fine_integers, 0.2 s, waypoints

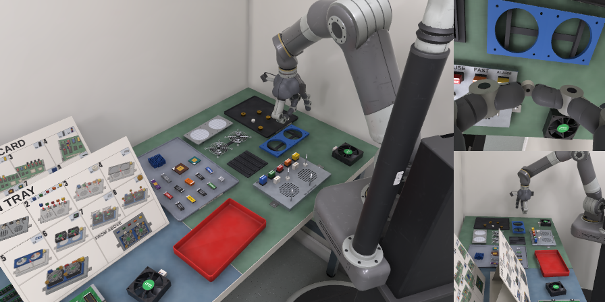R 531 92 153, 3 -9 -100, 58 -81 9, 6, tips 0 -17 158, 30 95 176, 0 13 160, -30 95 176. Base. Camera -469 575 885, 75 -19 -63, -27 -96 -3
53115,9217,15271,29064,9231,19,638,0,-1706,15812,3034,9461,17641,0,1262,16014,-3034,9461,17603,0,0,0

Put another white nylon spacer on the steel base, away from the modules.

52809,9233,15454,29054,9224,91,0,0,-1265,15575,3034,9497,17624,0,531,15641,-3034,9508,17578,-3718,0,-3
